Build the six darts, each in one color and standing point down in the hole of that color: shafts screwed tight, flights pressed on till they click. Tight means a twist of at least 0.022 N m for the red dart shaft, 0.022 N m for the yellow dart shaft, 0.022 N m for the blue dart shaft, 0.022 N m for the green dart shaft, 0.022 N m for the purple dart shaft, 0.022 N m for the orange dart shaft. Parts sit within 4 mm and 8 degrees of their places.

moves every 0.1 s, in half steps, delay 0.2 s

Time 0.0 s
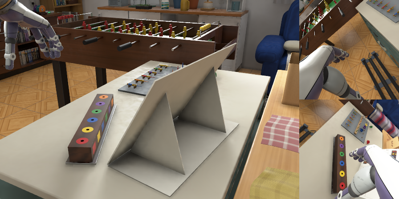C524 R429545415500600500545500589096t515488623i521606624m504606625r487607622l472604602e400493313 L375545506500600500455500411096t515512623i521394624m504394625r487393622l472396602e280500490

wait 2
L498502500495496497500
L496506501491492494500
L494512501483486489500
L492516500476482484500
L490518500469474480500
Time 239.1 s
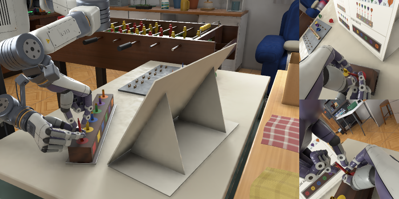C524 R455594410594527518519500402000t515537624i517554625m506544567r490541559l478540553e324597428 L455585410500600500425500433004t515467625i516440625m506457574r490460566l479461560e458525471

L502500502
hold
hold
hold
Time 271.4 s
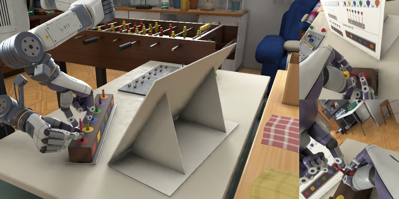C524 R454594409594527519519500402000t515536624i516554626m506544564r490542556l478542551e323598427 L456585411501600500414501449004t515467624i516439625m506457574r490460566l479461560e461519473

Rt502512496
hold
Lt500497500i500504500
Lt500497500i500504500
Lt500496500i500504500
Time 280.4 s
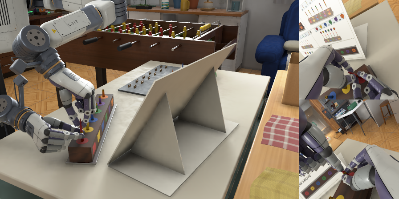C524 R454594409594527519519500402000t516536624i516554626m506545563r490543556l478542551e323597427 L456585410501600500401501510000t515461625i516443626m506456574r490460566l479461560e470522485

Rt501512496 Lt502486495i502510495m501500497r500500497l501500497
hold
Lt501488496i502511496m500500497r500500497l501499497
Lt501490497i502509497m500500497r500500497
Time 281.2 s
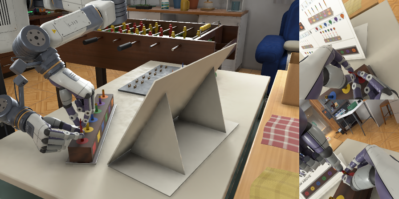C524 R454594409594527519519500402000t516537624i516554626m506545563r490543556l478542551e323597427 L456585410501600500401501512000t515460624i517444625m506456569r490460561l479460555e470522485

L502498502500610500500t500494498r500498499e541472579
L500500500500610502500t500492497i501506497
L500500500500612502500t500491497i501508497m500499498r500499499l500499499
Re500502500 L498500498500602500500t500490496i501509496r500499498l500499498e520474555
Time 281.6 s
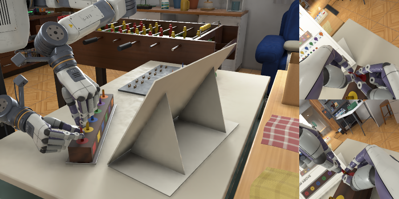C524 R454594409594527519519500402000t516537624i516555626m506545563r490543556l478542551e323597428 L456585410501600500423500563000t515461625i516444626m506456566r490459559l478459553e476518497

Re500504500 L500498500498588500500t500489496i502510496m500499498e510460531
L500498498498576502500t500488496i502511496m500500498
L500498498498568502500r499499499
L502498498498564502500
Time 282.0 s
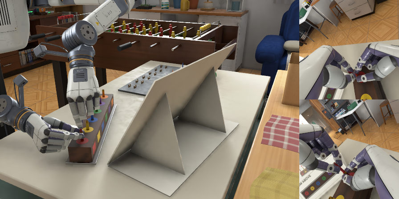C524 R454594409594527519519500402000t516537624i516555626m506545563r490543556l478542551e323597428 L456585410501600501490499599000t516460624i516444625m506455564r490457557l478458552e481512507

L502500498500562500500e503534504
L500500498500564500500e500568500
Re500498500 L498500498500572500500t497489496l500500499e493598493
L498500500500582500500e481600477
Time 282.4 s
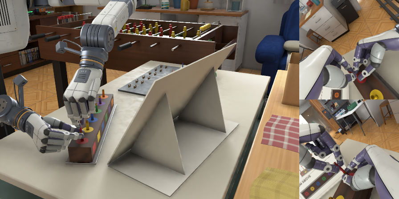C524 R454594409594527518519500402000t516537624i516555626m506545563r490543556l478542551e323597428 L456585410501600500535499594000t518460625i516444625m507455563r490457556l478458551e481512509

L498500502500590500500
L498502500500600500500
L498500498502610500500
Rt500510497 L497500496502612500500
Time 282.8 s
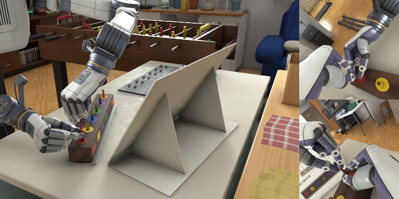C524 R454594409594527518519500402000t516538624i516555626m506545563r490543556l478542551e323597428 L456585410501600500581500559000t516459624i517446624m507455563r489457556l478458551e478530504

L497498496502594500500e445484403
L497498496502554500500t498489496i501506498
hold
hold
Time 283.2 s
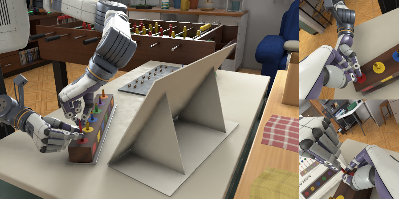C524 R454594409594527519519500402000t516538624i516555626m506545563r490543556l478542551e323597428 L455585410500600499600500493000t517459624i517448624m507455563r489457556l478458551e468530485

Lt497491496i501505498
Lt499496499i500502499
Lt500501500i500499500
Lt500503500i499497500
L497500496500500498500t500505500i500495500
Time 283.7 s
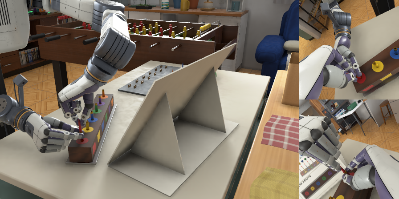C524 R454594409594527519519500402000t516538624i516555626m506545563r490543556l478542551e323597427 L455585410500600500599500490000t517458624i517448624m507455563r489457556l478458551e467530482

Li499496500
Li500497500
Li499500500
L500500500500498500500t499500499i500501500
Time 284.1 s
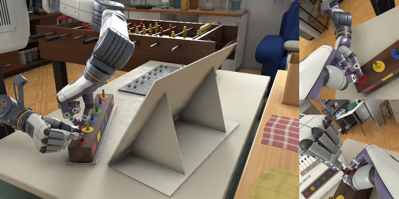C524 R454594409594527519519500402000t516538624i516555626m506545563r490543556l478542551e323597428 L455585410500600500599500490000t519463624i517445624m507455563r489457556l478458551e467529482

L502500500500466500500
L502500500500424498500e546508576
L505500503500396500500
L503500504498390500500t499502501i500498501m500500502r500501502l500501501e550498604
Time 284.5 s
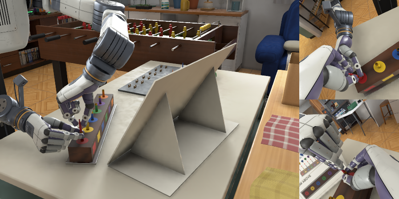C524 R454594409594527519519500402000t516537624i516555626m506545563r490543556l478542551e323597428 L455585409500600500600500498000t518465624i517444624m507455563r489457556l478458551e468530484

L500500502498396500500
L498500500498404500500t498502501i499497501m500501507r500503504l501502505
L498500500498412502500m500501504r501503504l501501504
L500498500498418500500i499498500r501502504l500500505
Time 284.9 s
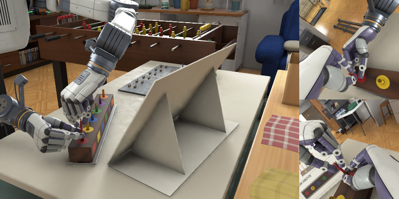C524 R454594410594527519519500402000t516537624i516555626m506545563r490543556l478542551e323597428 L456585410501600500575499566002t517466624i517442625m507455564r490457557l478459551e478530504

L500500502498422500500m500501504r500502503l501501504
L498500502498424500500r500500502l501501504
L498500500500422500500r500500502
L500500500500418500500m500500502r500500502
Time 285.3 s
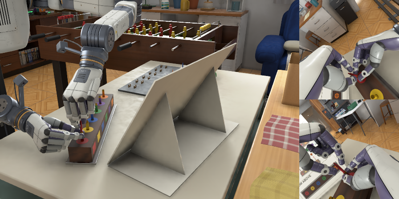C524 R454594410594527519519500402000t516537624i516555626m506545563r490543556l478542551e323597428 L456585410501600500525499597003t515467625i516440625m507457569r490460562l478460557e481524512

L502500498498410500500m500499502r500500502
L502500500498398500500
L500500500500390500500r500499501
L500500500500388498500e465524417
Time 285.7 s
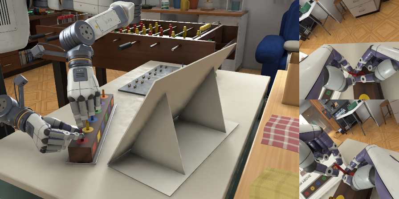C524 R454594409594527519519500402000t516537624i516555626m506545563r490543556l478542551e323597428 L456585410500600500468500595003t515467625i516440625m507457573r490461565l479461559e480526510

L498502500502388498500
L498500500502392500500e449522411
L498500500502420500500
L498500500502460500500
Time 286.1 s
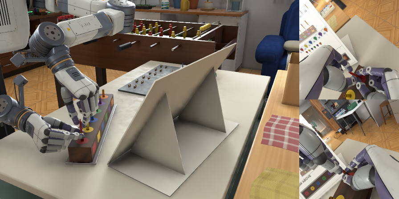C524 R454594409594527519519500402000t516537624i516555626m506545563r490543556l478542551e323597428 L456585410500600499410501544004t515467625i516440625m507456574r490460566l479461559e474532495

hold
hold
R500500502 L502500502
L504500501
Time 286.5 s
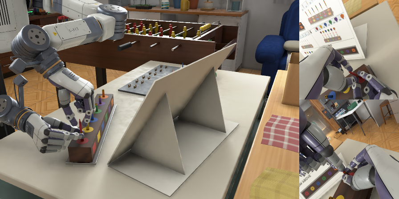C524 R454594409594527519519500402000t516537624i516555626m506545563r490543556l478542551e323597428 L455585410501600499401501510004t515467625i516440625m507456574r490460566l479461559e469534487

hold
hold
hold
Lt499494500i500504501
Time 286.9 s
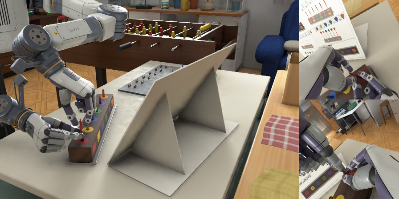C524 R454594410594527519519500402000t516537624i516555626m506545563r490543556l478542551e323597428 L456585410500600499401501510004t515467625i516440625m507456574r490460566l479461559e469534487

hold
Lt500494500i501505500
Lt500494499i501508499
Lt501495498i501506498
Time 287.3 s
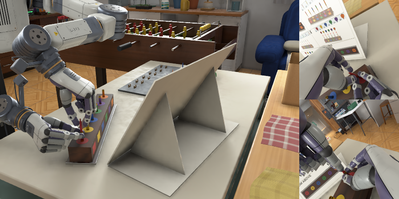C524 R454594410594527519519500402000t516537624i516555626m506545563r490543556l478542551e323597428 L456585410500600500401500510000t515463625i516442626m507456574r490460566l479461559e469534487

Lt501491497i501509497m500500498r500499498l500499498
Lt501487495i502512495m500500497r500500497l501500497
hold
L500500500500522500500i502512495m500500497r500500497l501500497
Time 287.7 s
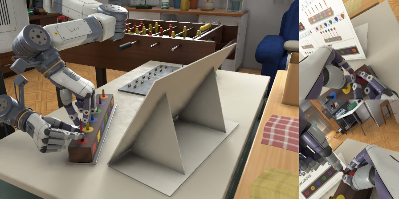C524 R454594410594527519519500402000t516537624i516555626m506545563r490543556l478542551e323597428 L456585410500600500401500510000t515461625i516445626m507456574r490460565l479461559e469534487

L500500500500564500500t502488496m500500497r500500497
L502500502500572500500i502513495m500500497l500500498e536478554
L502498502500544500500m500500497r500500497l500500498
hold
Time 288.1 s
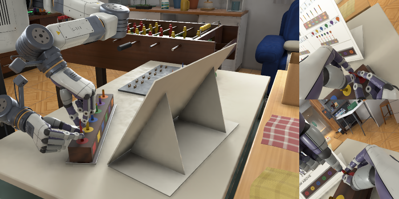C524 R454594409594527519519500402000t516537624i516555626m506545563r490543556l478542551e323597428 L456585410500600500404500529000t515460624i516445626m507456570r491460561l479461555e471533491

L498500498m500500497r499499497l500499498
hold
L500500500500522500500t500487496m500500497l500499498
L502500500500564500500
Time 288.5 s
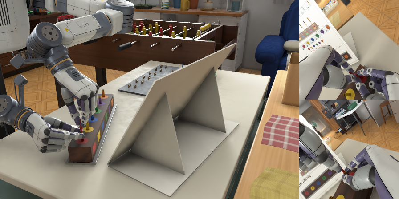C524 R454594410594527519519500402000t516537624i516555626m506545563r490543556l478542551e323597428 L456585410500600500412500547000t516461624i516445626m507456567r491460559l479460553e474531495

L502500500500598500500m500499498r500499499l500499499e534478575
L502500502500610500500
L500500500500604500500e522470557
L500500498500592502500r500499499e516460536
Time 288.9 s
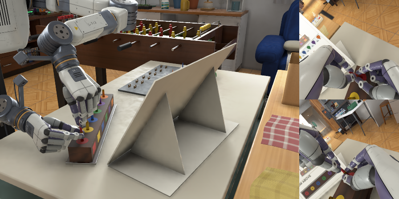C524 R454594410594527519519500402000t516537624i516555626m506545563r490543556l478542551e323597428 L456585410501600500436500577000t516460625i516445626m507456564r490459557l478459551e478529504

L498500498500584502500
L500500498498578502500t499490496i502511496r500498499
L498500498498574502500t503491497i502511496
Rt503511496 L498500500498574502500t504493497
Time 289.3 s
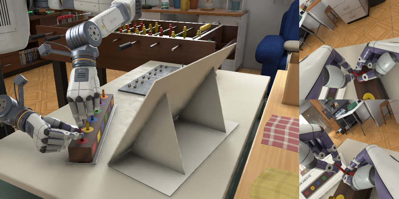C524 R454594410594527519519500402000t516537624i516555626m506545563r490543556l478542551e323598428 L456585410501600501492499600000t515459624i516446625m507455563r490458556l478459551e481522511

L498498498500578500500e487548478
R502500500 L498500500500586500500t504492497e479562466
L498502502500594500500
L498502502502602500500
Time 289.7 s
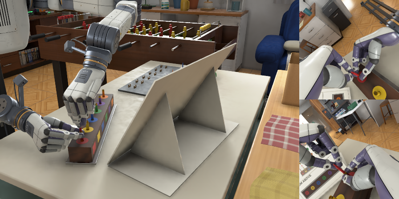C524 R454594410594527519519500402000t516536624i516554626m506545563r490543556l478542551e323597428 L456585410501600500550500587000t512456623i517448625m507455563r490457556l478459551e480526510

L498502502502608500500
L498502502502612500500e447486392
L499500504502594500500
L501498504502554498500e470478445
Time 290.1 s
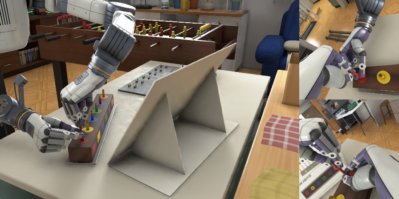C524 R454594410594527519519500402000t516536624i517554626m506545563r490543556l478542551e323597428 L456585409500600500595500533000t512456623i517447625m507455563r490457556l478459551e473532494

Lt504493497i502510496
Lt504491497i502511496
hold
Rt501507498i501494498 Lt503494498i501509496
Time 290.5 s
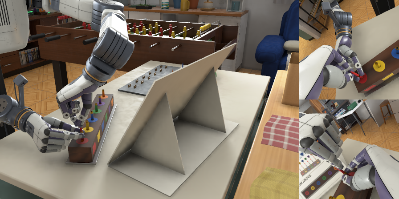C524 R454594410594527519519500402000t516536624i517554625m506545563r490543556l478542551e323597428 L455585409500600500599500489000t512456623i517447625m507455563r490457556l478459551e467529482

Rt500501500i500499500 Lt503501500i500502498m500501504r500501502l500500501
Rt500498500i500502500 Lt504511501i499493500m500500506r500502506l500501503
Rt500496500i499503500 Lt503515502i498487501m499501509l501502507
Rt500494500i499508499m500500502r500499501l500499501 Lt503516502i498487501l501501504
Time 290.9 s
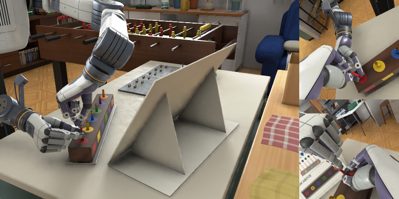C524 R454594410594527519519500402000t516536624i517555626m506545563r490543556l478542551e323597428 L455585410500600500599500489000t512456623i517448625m507455564r490457556l478459551e466529482

Rt500494500i499508499m500501504r500497503l500500503 Lt502510501m500501505r500500502
Rt499498500i499506500m500499505r500498506l500499504 Lt501503500i500497500m500500502r500500502l500500502
Rm500498508r500499504l501497504
Rm500497505r500500503l501498505 Lt500499500m500500501r500500502
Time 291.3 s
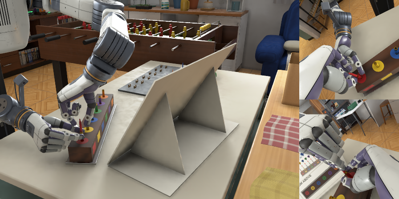C524 R454594410594527519519500402008t515530624i516561625m506546565r490541557l478541552e323597428 L455585410501600500599499490011t515472625i515436625m506456573r490459562l479460556e467529482

Rt500501500m500500503r500500502l500500503 Lr500500502l500500501
Rm500500502r500500502l500500503
Rm500500502r500500502 Lr500501501
R498500498m500500502r500500502 L500498500r500501501l501501501
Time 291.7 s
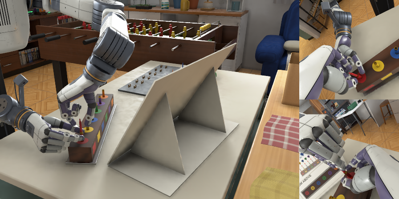C524 R454594410594527519519500402008t515530624i515564626m506543571r490540562l478539557e323597428 L455585410501600500599499490011t516472624i515435625m506456574r490459564l478460559e467529482

R494498499m500500502r500500502l501500501 L500492500
R485496497r500500502 L500482500
R476492495 L500470500
R473492495 L500464500
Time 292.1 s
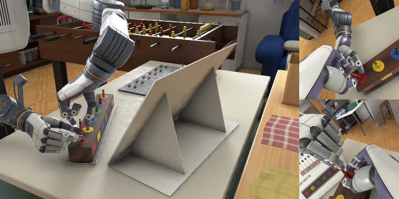C524 R453594410594527519519500402008t515530624i515564626m507543574r490540565l479539559e322597428 L455584410501600500599499490011t516472624i515435625m506457575r490460566l479461560e467529482

R477494497 L500470500
R485496497 L500480500
hold
hold
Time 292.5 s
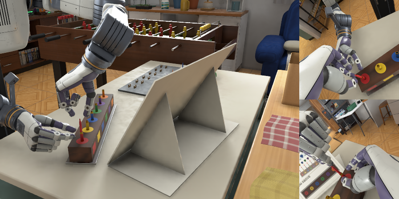C524 R448593409594527519519500402008t515530624i515564626m507543574r490540566l479539560e318596427 L455578410501600500599499490011t516472624i515435625m506457575r490460566l479461560e468526483

hold
R500500510500504500500e503502514 L504500511500498500500
R501500522500508500500e507506533 L509500525500494500500
R502500540500514500500e512510557 L522500547500488500500
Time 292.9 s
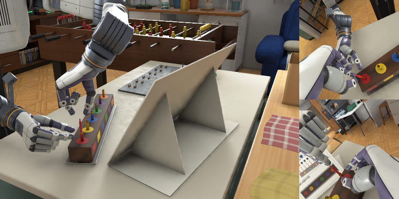C524 R448593409594527518519500402008t515530624i515564626m507543574r490540566l479539560e317596426 L455577410501600500599499490011t516472624i515435625m506457575r490460566l479461560e468525483

R503500555500520500500e518510566 L530500565500482502500
R503500563500524500500e522508565 L537500582500478502500
R502498561498524500500e524506558 L542500593500476502500
R501498547498518500500e520502547 L543500597500474500500
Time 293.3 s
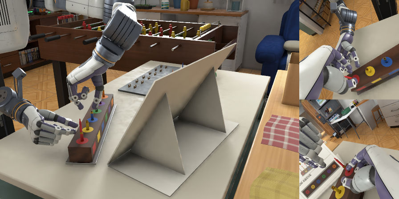C524 R448593417596527508508501400008t515530624i515564626m507543574r490540566l479539560e319598436 L460577421501600500600499500011t516472624i515435625m506457575r490460566l479461560e474526493

R502500530500512500500 L543500597500474500500
R501500514 L543500597500474502500e518496619
L543502597500474502500e510494616
L545500599500474500500e502494616
